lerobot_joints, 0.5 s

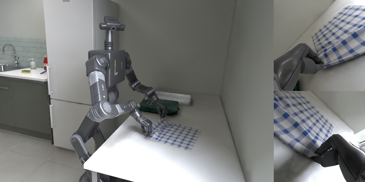R joints 34 42 -86 120 -6 -79 90, 339 -124 818, 10 0 -100, 99 -3 10, 1, tips 15 34 126, 22 50 126, 4 50 127, -13 47 122, -28 49 110. L joints 7 39 -42 119 3 -59 44, 388 150 847, 15 -3 -99, -96 22 -16, 0, tips 14 -40 125, 20 -50 125, 4 -48 126, -13 -47 122, -28 -49 110. Torso joints 392. Base. Camera 629 -1311 1450, -29 92 -26, 95 31 4
{"right_j1.pos": 34.2, "right_j2.pos": 41.8, "right_j3.pos": -86.4, "right_j4.pos": 119.5, "right_j5.pos": -6.1, "right_j6.pos": -78.5, "right_j7.pos": 90.2, "right_grip.pos": 1, "right_thumb_x.pos": 15.5, "right_thumb_y.pos": 33.6, "right_thumb_z.pos": 125.9, "right_index_x.pos": 22.5, "right_index_y.pos": 50.0, "right_index_z.pos": 125.6, "right_middle_x.pos": 4.4, "right_middle_y.pos": 49.9, "right_middle_z.pos": 126.7, "right_ring_x.pos": -12.8, "right_ring_y.pos": 47.2, "right_ring_z.pos": 121.6, "right_little_x.pos": -28.0, "right_little_y.pos": 48.6, "right_little_z.pos": 109.6, "left_j1.pos": 7.3, "left_j2.pos": 39.1, "left_j3.pos": -42.5, "left_j4.pos": 118.8, "left_j5.pos": 2.9, "left_j6.pos": -59.1, "left_j7.pos": 44.3, "left_grip.pos": 0, "left_thumb_x.pos": 13.7, "left_thumb_y.pos": -39.6, "left_thumb_z.pos": 125.3, "left_index_x.pos": 20.2, "left_index_y.pos": -50.0, "left_index_z.pos": 125.4, "left_middle_x.pos": 4.0, "left_middle_y.pos": -48.0, "left_middle_z.pos": 126.1, "left_ring_x.pos": -12.8, "left_ring_y.pos": -46.8, "left_ring_z.pos": 121.9, "left_little_x.pos": -27.6, "left_little_y.pos": -48.7, "left_little_z.pos": 109.6, "t1.pos": 392.4, "forward.pos": 0.0, "left.pos": 0.0, "turn_left.pos": 0.0}

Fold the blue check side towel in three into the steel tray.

{"right_j1.pos": 36.1, "right_j2.pos": 43.5, "right_j3.pos": -86.3, "right_j4.pos": 123.4, "right_j5.pos": -3.9, "right_j6.pos": -80.2, "right_j7.pos": 89.0, "right_grip.pos": 0, "right_thumb_x.pos": 16.9, "right_thumb_y.pos": 58.0, "right_thumb_z.pos": 117.4, "right_index_x.pos": 20.4, "right_index_y.pos": 38.8, "right_index_z.pos": 121.1, "right_middle_x.pos": 4.8, "right_middle_y.pos": 41.6, "right_middle_z.pos": 123.3, "right_ring_x.pos": -12.7, "right_ring_y.pos": 47.3, "right_ring_z.pos": 121.1, "right_little_x.pos": -27.9, "right_little_y.pos": 48.5, "right_little_z.pos": 109.6, "left_j1.pos": 6.9, "left_j2.pos": 39.7, "left_j3.pos": -41.9, "left_j4.pos": 122.3, "left_j5.pos": 3.0, "left_j6.pos": -62.1, "left_j7.pos": 44.8, "left_grip.pos": 0, "left_thumb_x.pos": 16.6, "left_thumb_y.pos": -61.0, "left_thumb_z.pos": 117.4, "left_index_x.pos": 19.6, "left_index_y.pos": -39.6, "left_index_z.pos": 121.3, "left_middle_x.pos": 4.7, "left_middle_y.pos": -41.4, "left_middle_z.pos": 122.6, "left_ring_x.pos": -12.8, "left_ring_y.pos": -47.6, "left_ring_z.pos": 121.1, "left_little_x.pos": -27.5, "left_little_y.pos": -48.7, "left_little_z.pos": 109.7, "t1.pos": 391.4, "forward.pos": 0.0, "left.pos": -0.1, "turn_left.pos": 0.0}
